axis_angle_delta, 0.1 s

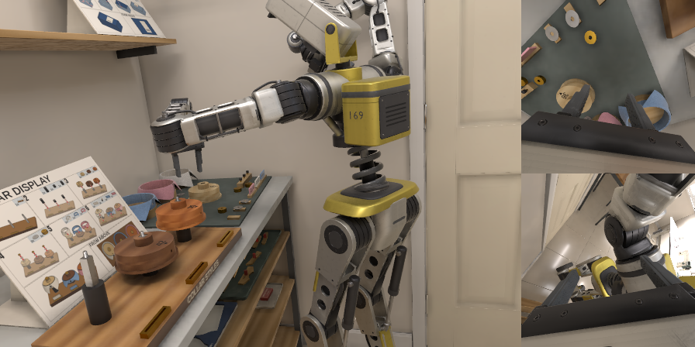R 176 -161 393, -72 -24 -65, -69 19 70, 110. L 448 314 154, 9 -2 -100, 13 99 0, 64. Base. Camera -732 933 467, 76 -59 -26, -63 -77 -11

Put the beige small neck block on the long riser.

right position: 0.0 0.0 0.0; rotation: 0.00 0.87 -0.49 0.1
left position: 3.9 -3.8 -0.9; rotation: 0.15 0.95 0.27 1.9
base: 0.0 0.0 0.0
